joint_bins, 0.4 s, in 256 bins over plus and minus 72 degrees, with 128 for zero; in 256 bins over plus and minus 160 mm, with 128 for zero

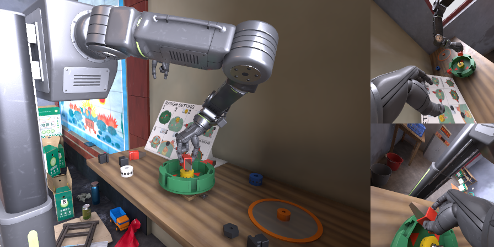R joints 76 66 -108 116 109 -72 -106, 296 -243 142, -1 -2 -100, -84 55 0, 12, tips 13 22 104, 13 55 106, 6 38 52, -8 35 47, -18 35 43. L joints 98 50 -85 107 112 -64 -24, 470 97 399, 0 0 -100, -17 99 0, 33, tips 12 -7 104, 12 -70 105, 5 -36 62, -8 -34 55, -18 -33 50. Torso joints 837. Base. Camera -192 -699 407, 71 67 -21, 69 -72 2

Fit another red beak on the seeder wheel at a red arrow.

123 130 127 122 127 129 119 0 128 128 128 128 128 128 128 128 128 128 128 128 128 128 128 128 128 128 128 128 128 128 105 128 128 128 128 128 128 128 128 128 128 128 128 128 128 128 128 128 128 128
